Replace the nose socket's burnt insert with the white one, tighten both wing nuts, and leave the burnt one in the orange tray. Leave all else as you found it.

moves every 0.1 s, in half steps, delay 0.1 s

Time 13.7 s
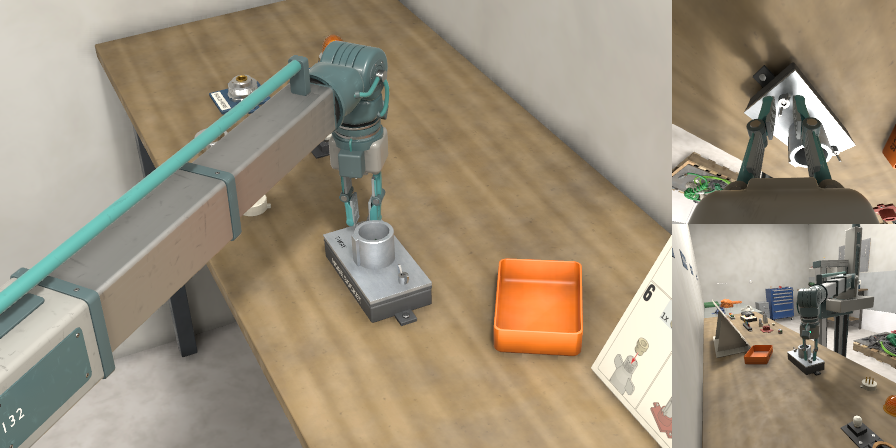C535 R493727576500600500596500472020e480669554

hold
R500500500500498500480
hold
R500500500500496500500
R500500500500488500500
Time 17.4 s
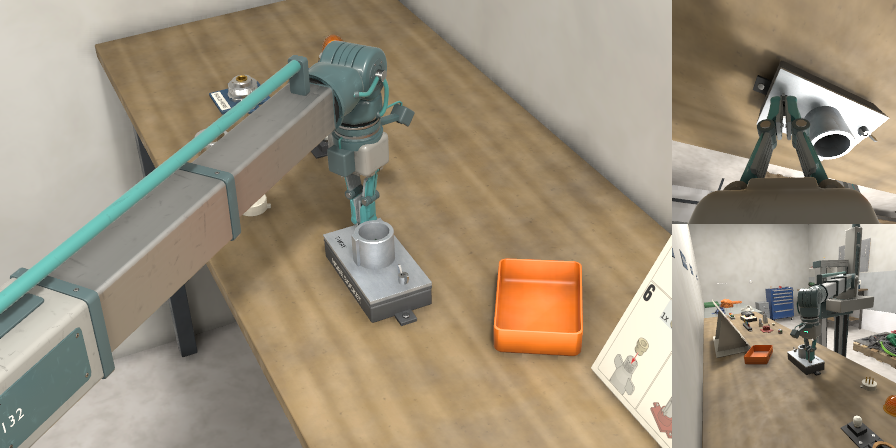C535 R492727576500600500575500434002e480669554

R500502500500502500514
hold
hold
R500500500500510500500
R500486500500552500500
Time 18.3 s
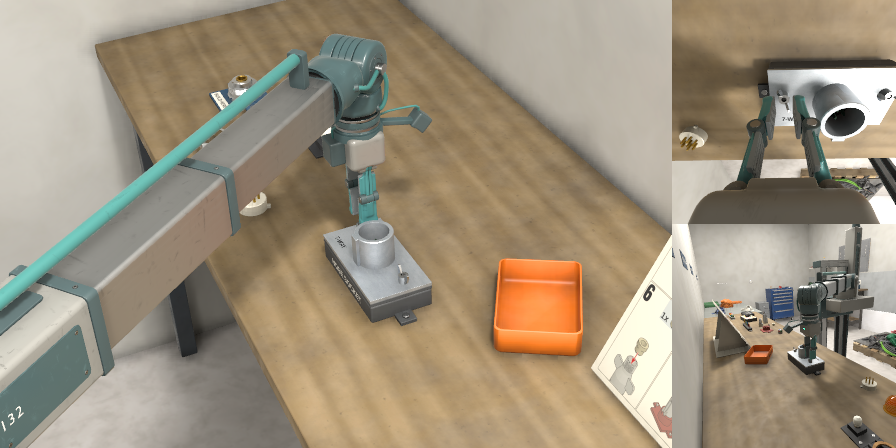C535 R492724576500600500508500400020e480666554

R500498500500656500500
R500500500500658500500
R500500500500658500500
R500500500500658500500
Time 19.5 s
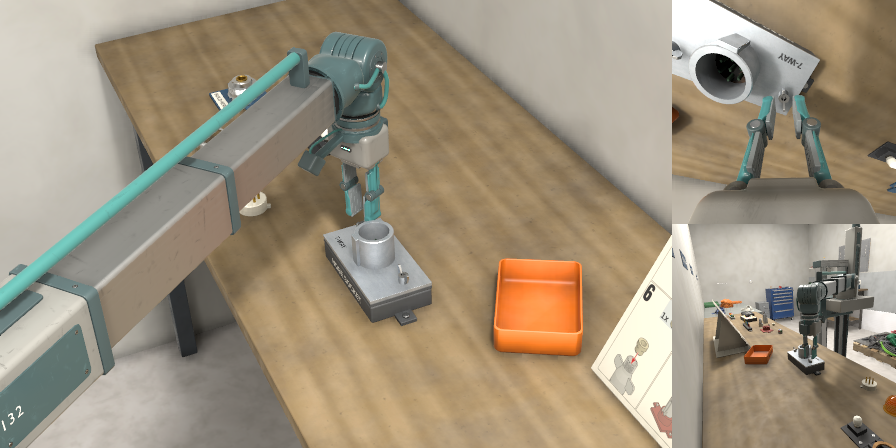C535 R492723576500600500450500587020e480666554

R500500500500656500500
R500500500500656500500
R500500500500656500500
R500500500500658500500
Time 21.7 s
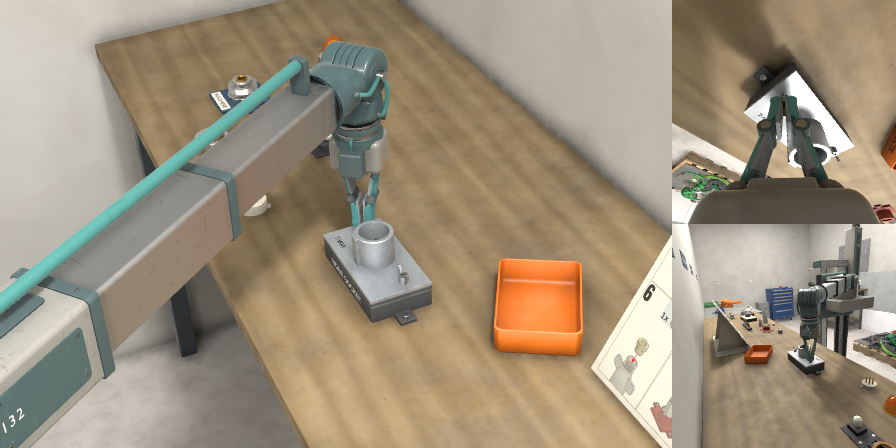C535 R492727576500600500597500476003e480669554

R500500500500366500500
R500500500500350500500
R500500500500346500500
R500500500500344500500
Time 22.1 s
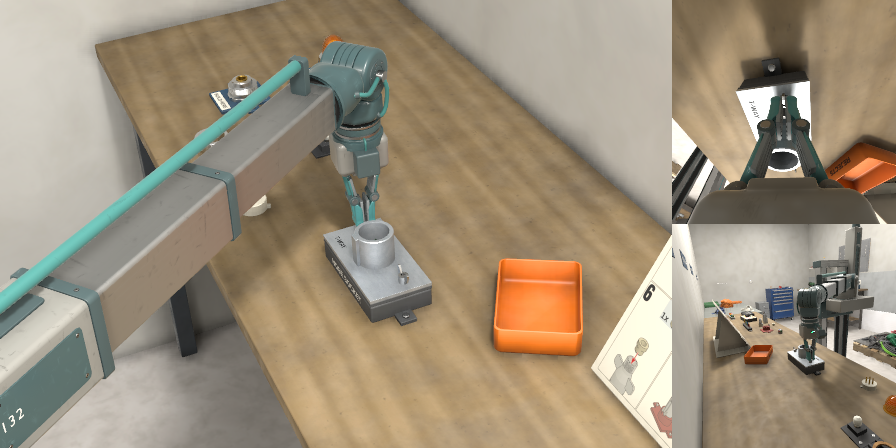C535 R492727576500600500582500557002e480669554

R500500500500342500500
R500500500500342500500
R500500500500342500500
R500500500500344500500
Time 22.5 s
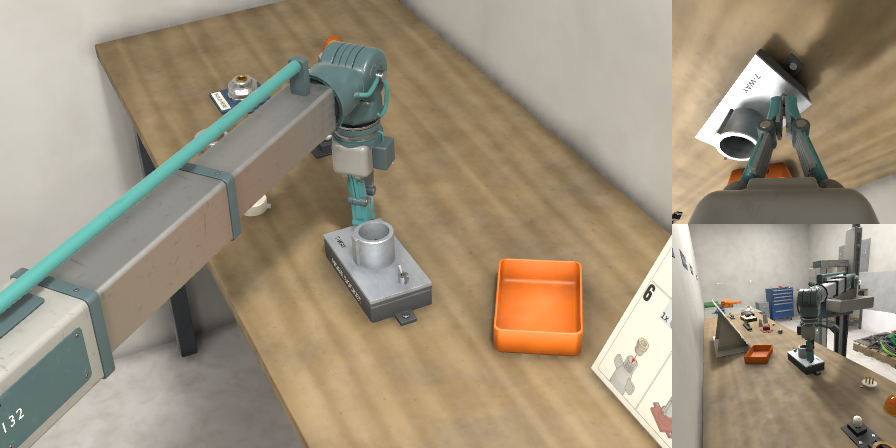C535 R492727576500600500507500600002e480669554

R500500500500344500500
R500500500500344500500
R500500500500342500500
R500500500500342500500
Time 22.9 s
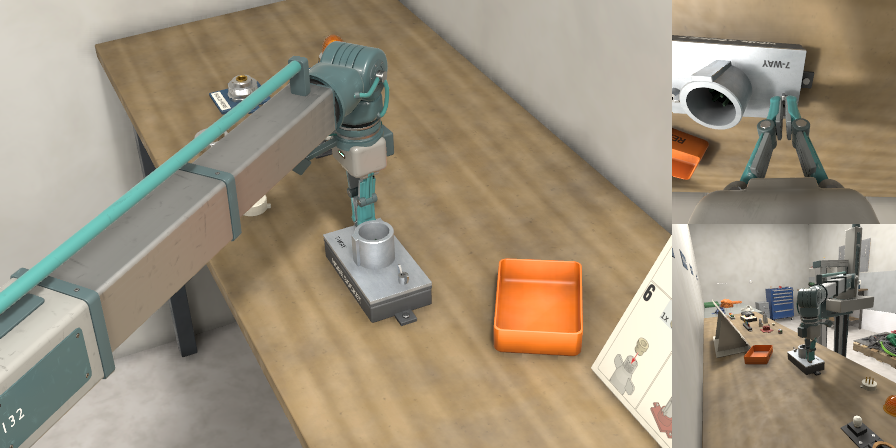C535 R492727576500600500426500568002e480669554

R500500500500342500500
R500500500500344500500
R500500500500344500500
R500500500500344500500
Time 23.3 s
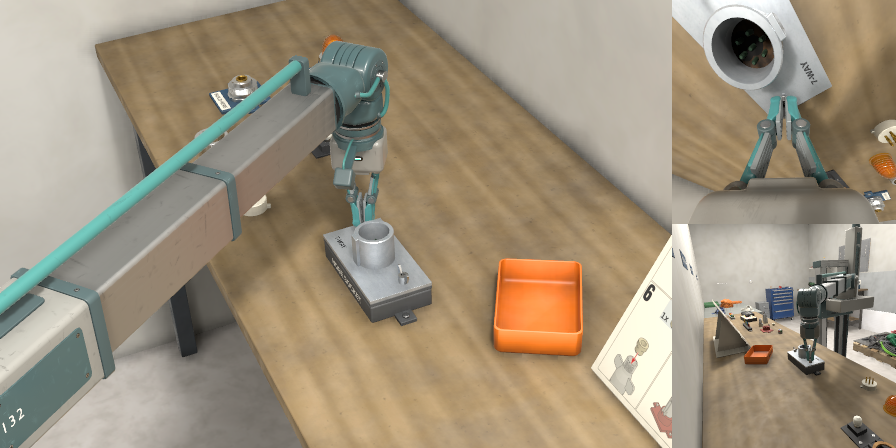C535 R492727576500600500401500485002e481669554

R500500500500342500500
R500500500500342500500
R500500500500342500500
R500500500500344500500
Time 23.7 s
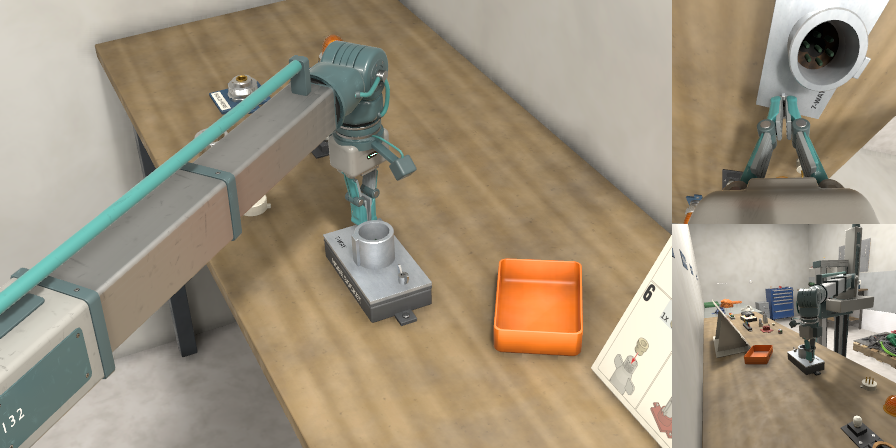C535 R493727576500600500441500419002e481669554

R500500500500344500500
R500500500500344500500
R500500500500342500500
R500500500500350500500
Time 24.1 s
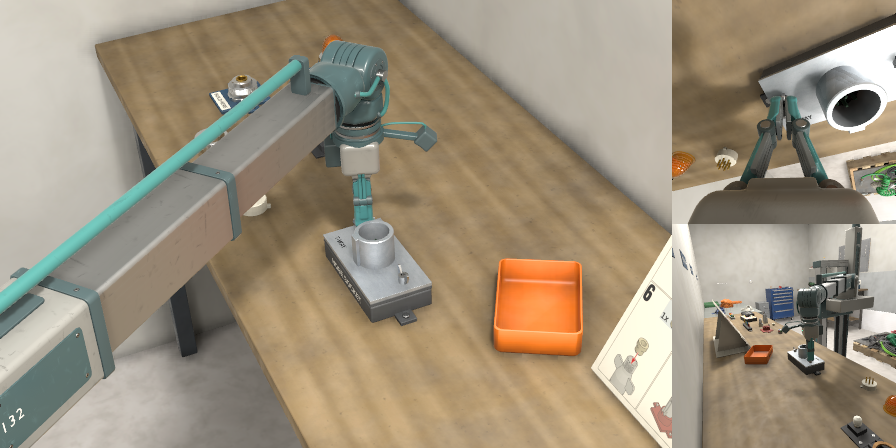C535 R493727576500600500525500403002e480669554

R500500500500392500500
R500500500500440500500
hold
hold
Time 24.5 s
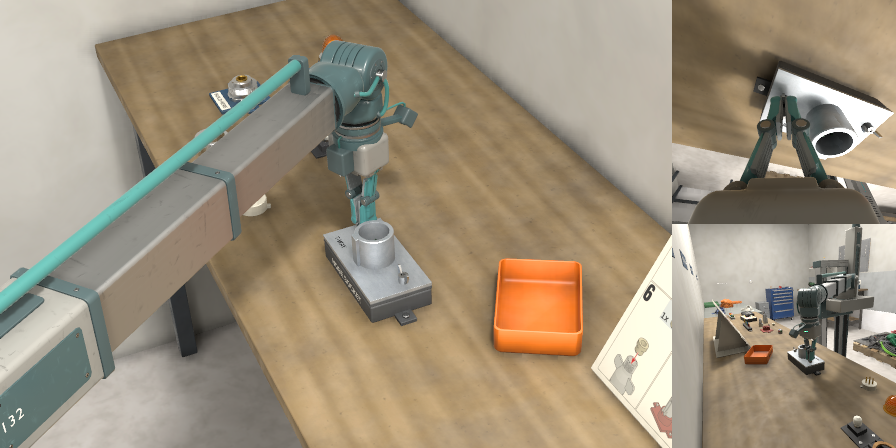C535 R493727576500600500574500433002e480669554

hold
hold
R500500500500500500514
R500500500500502500500
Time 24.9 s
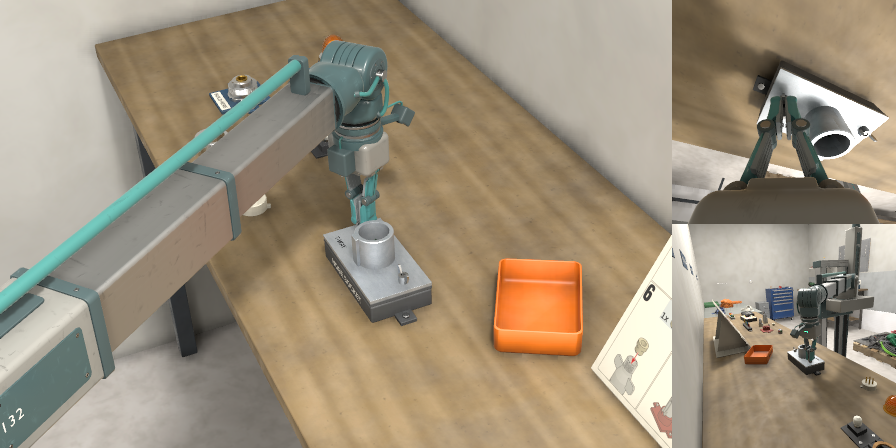C535 R493727576500600500575500434003e480669554

hold
R500498500500510500500
R500488500500552500500
R500478500500598500500
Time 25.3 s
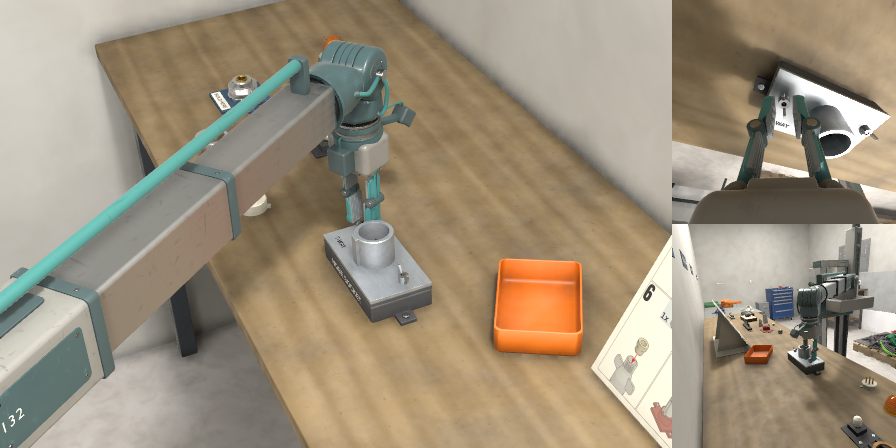C535 R493726576500600500564500423020e480668554

R500478500500634500500
R500486500500650500500
R500494500500656500500
R500498500500656500500
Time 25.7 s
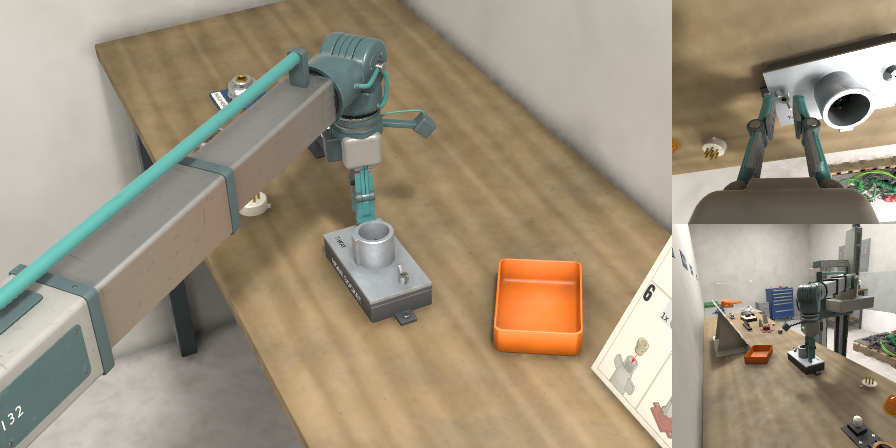C535 R493723576500600500496500400020e480666554

R500500500500656500500
R500500500500656500500
R500500500500658500500
R500500500500658500500
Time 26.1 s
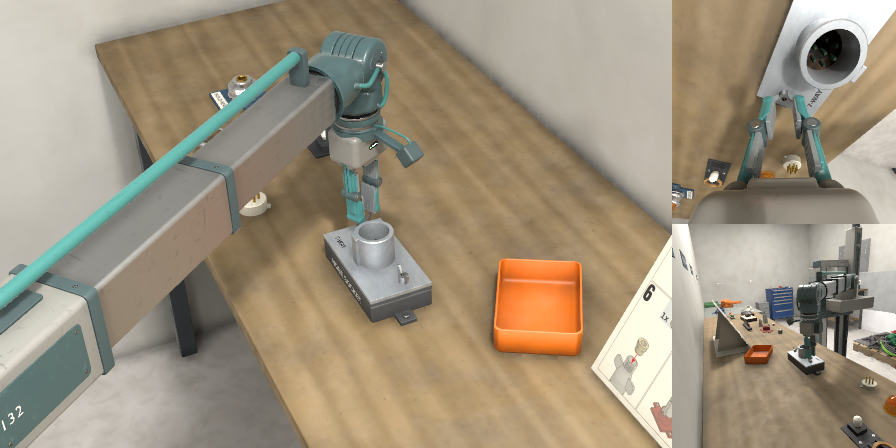C535 R493723576500600500414500450020e480666554

R500500500500658500500
R500500500500656500500
R500500500500656500500
R500500500500658500500
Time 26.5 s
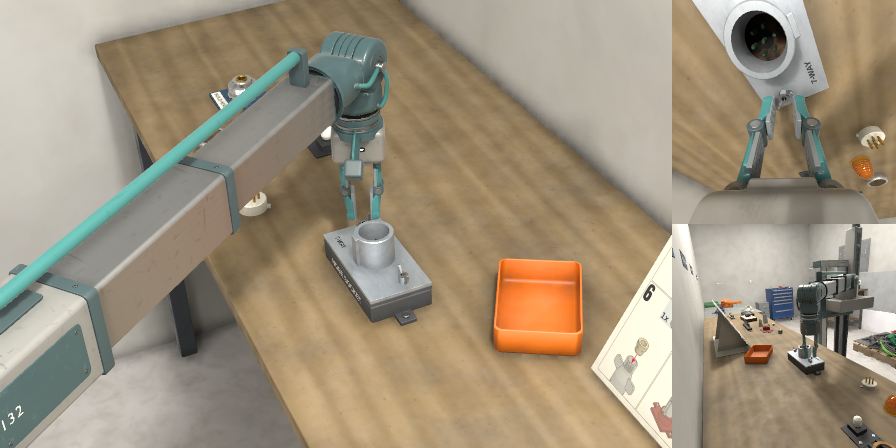C535 R493723576500600500403500525020e480666554

R500500500500658500500
R500500500500658500500
R500500500500656500500
R500500500500656500500
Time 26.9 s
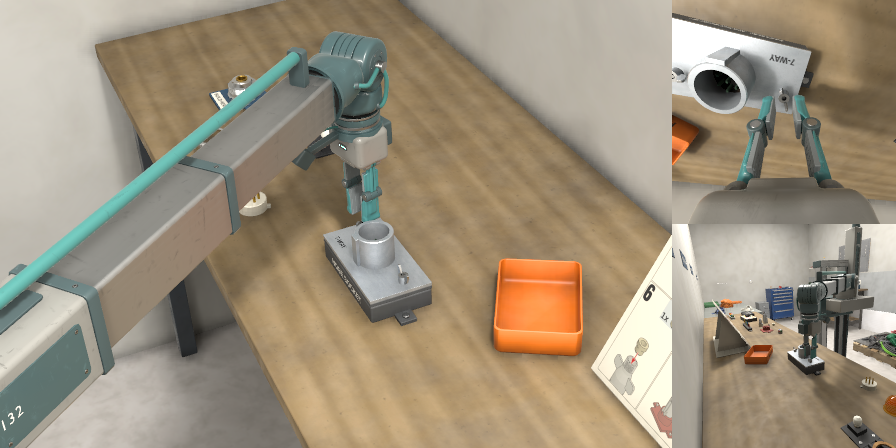C535 R493723576500600500460500592020e480666554

R500500500500658500500
R500500500500658500500
R500500500500658500500
R500500500500656500500
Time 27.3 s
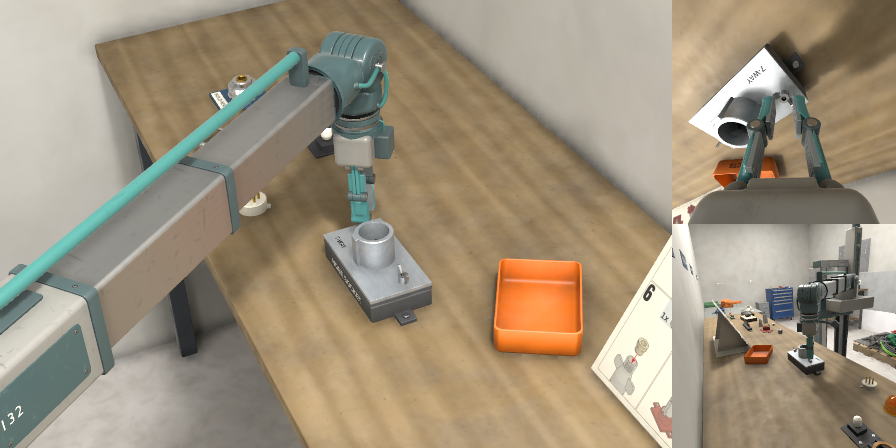C535 R493723576500600500547500588020e480666554

R500500500500656500500
R500500500500656500500
R500500500500658500500
R500502500500650500500
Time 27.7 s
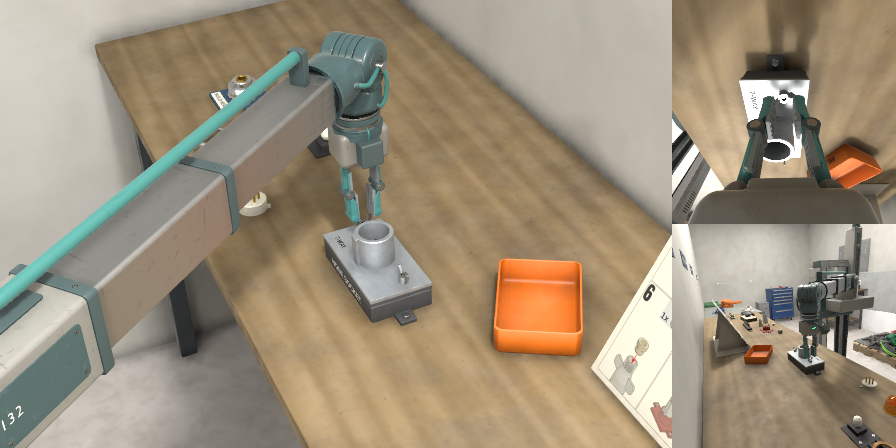C535 R493723576500600500598500519020e480666554

R500512500500608500500
R500522500500560500500
R500520500
R500512500
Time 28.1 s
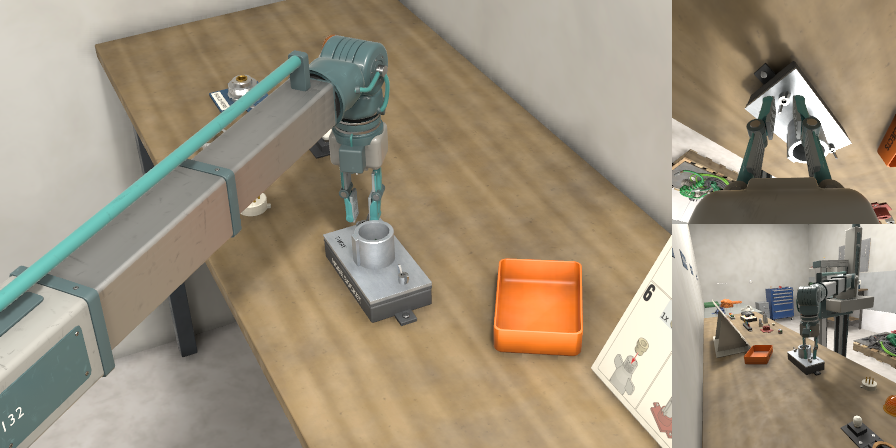C535 R493726576500600500596500472020e481668554

hold
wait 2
R500500500500498500480
hold
R500500500500496500500
